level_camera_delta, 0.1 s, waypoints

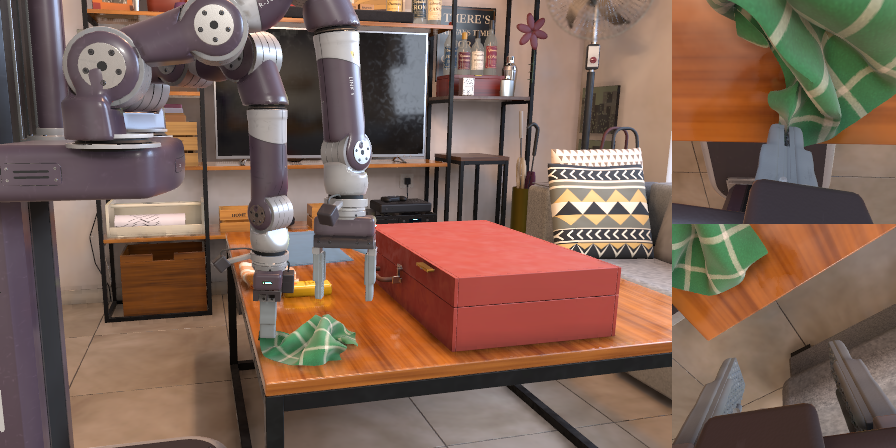R 15 273 885, -1 100 -8, 99 0 -13, 70. L -125 386 1005, -4 100 3, 4 3 -100, 2. Base. Camera 423, 0 18 98, 100 0 0

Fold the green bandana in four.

R501500499 L506481502501500501499 B500499500
